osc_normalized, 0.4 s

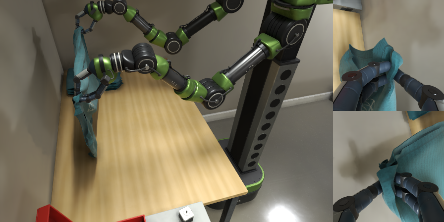R 865 -283 1269, 73 7 -68, -66 31 -68, 2, tips 0 -11 145, 12 8 147, -12 9 146. L 865 302 1267, 73 8 -68, 68 -17 71, 0, tips 0 12 146, 12 -4 146, -12 -5 146. Base. Camera 778 963 1716, -22 -74 -64, -96 28 1

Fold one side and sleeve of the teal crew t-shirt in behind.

[-0.221, -0.001, -0.208, -0.003, 0.059, 0.000, 1.00, 0.000, 0.000, 0.000, 0.000, 0.000, 0.000, 0.000, 0.000, 0.000, -0.222, -0.003, -0.203, -0.002, 0.057, 0.000, 1.00, 0.000, 0.000, 0.000, 0.000, 0.000, 0.000, 0.000, 0.000, 0.000, 0.000, 0.000, 0.000]
